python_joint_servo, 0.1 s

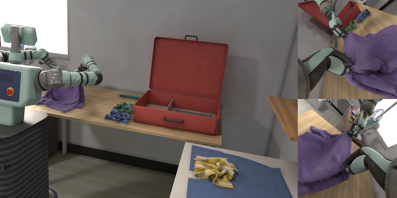R joints 82 48 -49 78 119 -84 -3, 612 -105 181, 0 0 -100, 35 94 0, 0, tips 9 36 103, 16 47 105, 3 50 105. L joints 94 50 -70 76 128 -69 -10, 614 80 181, 0 0 -100, -33 94 0, 0, tips 11 -38 102, 22 -45 104, 4 -51 106. Torso joints 186. Base. Camera -1256 -1110 748, 93 21 -31, 25 -97 8
right.servo_j([1.437, 0.838, -0.860, 1.353, 2.082, -1.460, -0.054])
right.gripper.move(0.000)
right.move_thumb(0.009, 0.036, 0.103)
right.move_index(0.016, 0.047, 0.105)
right.move_middle(0.003, 0.050, 0.105)
left.servo_j([1.647, 0.875, -1.224, 1.322, 2.238, -1.207, -0.179])
left.gripper.move(0.000)
left.move_thumb(0.011, -0.038, 0.102)
left.move_index(0.022, -0.045, 0.104)
left.move_middle(0.004, -0.051, 0.106)
torso.move(0.186)
base.move(0.000, 0.000, 0.000)

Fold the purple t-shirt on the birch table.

right.servo_j([1.437, 0.843, -0.860, 1.363, 2.080, -1.459, -0.048])
right.move_thumb(0.016, 0.061, 0.090)
right.move_index(0.017, 0.030, 0.097)
right.move_middle(0.004, 0.040, 0.100)
left.servo_j([1.649, 0.882, -1.225, 1.333, 2.235, -1.205, -0.172])
left.move_thumb(0.017, -0.059, 0.090)
left.move_index(0.017, -0.031, 0.097)
left.move_middle(0.004, -0.040, 0.101)
